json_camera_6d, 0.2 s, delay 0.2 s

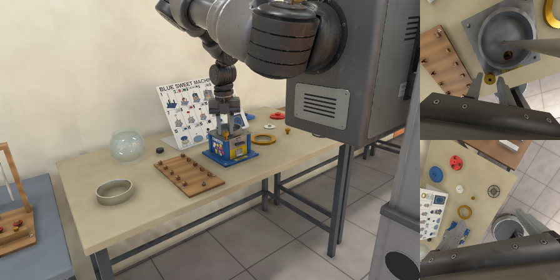R 480 -352 1092, 3 83 55, 96 12 -23, 110. L 58 -35 1039, 7 92 38, 100 -5 -5, 32. Base. Camera 497, -7 -92 -37
{"right": {"position": [0.480, -0.352, 1.092], "rotation": [0.263, -0.540, 0.799, 0.964, 0.122, -0.234], "gripper": 0.110}, "left": {"position": [0.058, -0.035, 1.039], "rotation": [0.031, -0.380, 0.924, 0.997, -0.051, -0.055], "gripper": 0.032}, "base": [0.000, 0.000, 0.000]}

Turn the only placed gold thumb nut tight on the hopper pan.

{"right": {"position": [0.480, -0.352, 1.092], "rotation": [0.263, -0.540, 0.799, 0.964, 0.122, -0.234], "gripper": 0.110}, "left": {"position": [0.057, -0.035, 1.039], "rotation": [-0.143, -0.365, 0.920, 0.987, -0.115, 0.108], "gripper": 0.029}, "base": [0.000, 0.000, 0.000]}
